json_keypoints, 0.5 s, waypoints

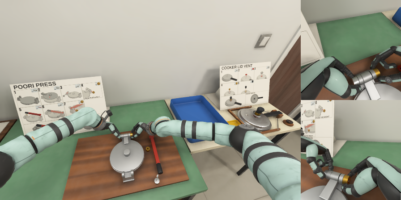R 546 -36 43, -10 74 -67, 98 -3 -18, 8, tips 12 26 104, 13 55 105, 5 36 60. L 554 30 44, -49 -57 -66, -81 2 58, 10, tips 13 -22 104, 13 -53 105, 6 -37 62. Base. Head -13 33. Camera 133 -23 609, 75 -19 -63, -23 -97 2
{"right": {"points": [558.3, -124.4, 123.4, 532.6, -35.4, 45.9, 559.7, -36.2, 40.8], "thumb": [12.5, 25.5, 103.8], "index": [13.3, 55.0, 105.0], "middle": [5.2, 36.3, 60.0]}, "left": {"points": [612.7, 98.5, 123.7, 541.7, 30.8, 53.0, 565.8, 30.1, 35.7], "thumb": [13.3, -22.4, 104.1], "index": [12.8, -52.7, 105.0], "middle": [5.7, -36.8, 61.7]}, "base": [0.0, 0.0, 0.000], "head": [-0.232, 0.583]}

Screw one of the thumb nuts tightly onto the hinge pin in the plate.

{"right": {"points": [609.6, -127.1, 95.4, 543.3, -36.9, 50.9, 556.0, -37.4, 35.5], "thumb": [12.4, 28.0, 103.3], "index": [13.1, 49.8, 104.2], "middle": [5.2, 36.4, 58.6]}, "left": {"points": [545.0, 101.7, 141.2, 539.8, 31.4, 43.6, 559.7, 30.6, 45.2], "thumb": [13.7, -27.1, 103.4], "index": [13.1, -49.8, 104.0], "middle": [5.8, -36.9, 59.9]}, "base": [-0.1, 0.0, 0.000]}
